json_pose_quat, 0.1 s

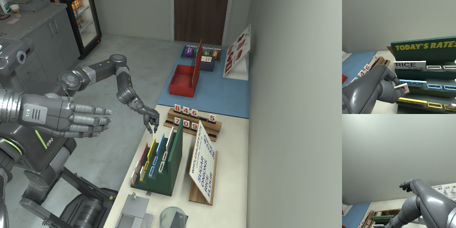R 409 -153 730, 20 78 -60, 97 -23 3, 96, tips 15 -12 123, 21 106 124, 4 106 125, -13 107 122, -28 104 102. L 403 239 221, 16 -37 -91, -88 -47 4, 0, tips 15 -38 124, 16 -53 126, 6 -45 65, -10 -42 57, -22 -41 52. Base. Camera 710 -496 1106, -20 69 -70, 96 27 -1
{"right": {"position": [0.409, -0.153, 0.730], "rotation": [0.268, -0.697, -0.560, -0.358], "gripper": 0.096, "thumb": [0.015, -0.012, 0.123], "index": [0.021, 0.106, 0.124], "middle": [0.004, 0.106, 0.125], "ring": [-0.013, 0.107, 0.122], "little": [-0.028, 0.104, 0.102]}, "left": {"position": [0.403, 0.239, 0.221], "rotation": [0.122, 0.842, -0.498, 0.166], "gripper": 0.000, "thumb": [0.015, -0.038, 0.124], "index": [0.016, -0.053, 0.126], "middle": [0.006, -0.045, 0.065], "ring": [-0.010, -0.042, 0.057], "little": [-0.022, -0.041, 0.052]}, "base": [0.000, 0.000, 0.000]}

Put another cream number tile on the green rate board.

{"left": {"position": [0.404, 0.196, 0.233], "rotation": [0.123, 0.796, -0.569, 0.168], "thumb": [0.016, -0.045, 0.121], "index": [0.018, -0.046, 0.123], "ring": [-0.010, -0.041, 0.058], "little": [-0.021, -0.041, 0.053]}}
